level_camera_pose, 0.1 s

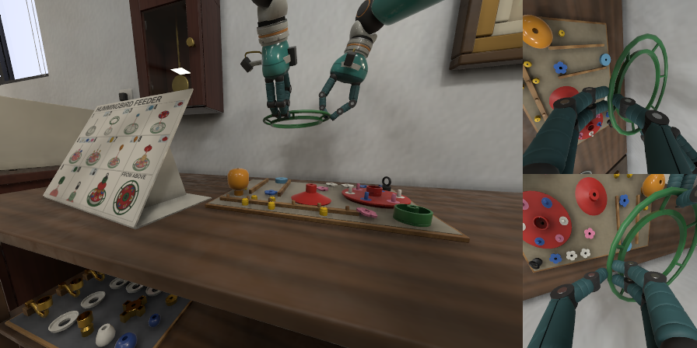R 198 -85 521, -30 94 18, -87 -34 35, 3, tips 0 -11 145, 12 10 147, -12 9 147. L 58 -82 469, 22 81 54, 38 -58 72, 2, tips 0 11 145, 12 -9 146, -12 -8 146. Base. Head -3 10. Camera 145, 0 17 99, 100 0 0
R549479380470594518413466535003t500500500i500500500m500500500 L514480367522581554538442572002t500500500i500500500m500500500 B500500500 E500500

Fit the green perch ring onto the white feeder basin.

R549479380470594518413466534000t500510495i500492496m500492496 L514479367522581554538442572000t500490496i500507497m500506497 B478489443
